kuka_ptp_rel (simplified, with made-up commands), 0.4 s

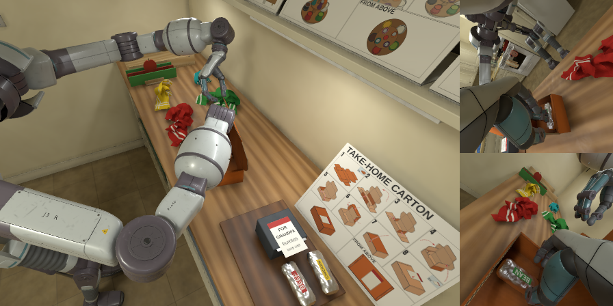R joints 98 28 -77 93 86 -58 -33, 741 82 949, 17 0 -98, 1 100 0, 57, tips 21 19 153, 30 96 155, 5 97 154. L joints 103 45 -65 76 120 -100 -128, 770 239 1087, 28 -40 -87, 89 44 9, 32, tips 21 -32 153, 30 -84 154, 6 -85 155. Torso joints 461. Base. Camera 594 -669 1659, 18 69 -70, 97 -23 2

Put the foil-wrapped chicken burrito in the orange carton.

R: PTP_REL {A1 1.22, A2 7.89, A3 1.98, A4 7.23, A5 -2.32, A6 -1.23, A7 9.39}
R: GRIP(56.9)
R: SET_middle({middle_x 1.1, middle_y -1.2, middle_z 1.0})
L: PTP_REL {A1 -0.11, A2 -0.01, A3 -0.04, A4 -0.02, A5 -0.02, A6 0.05, A7 -0.05}
L: GRIP(32.2)
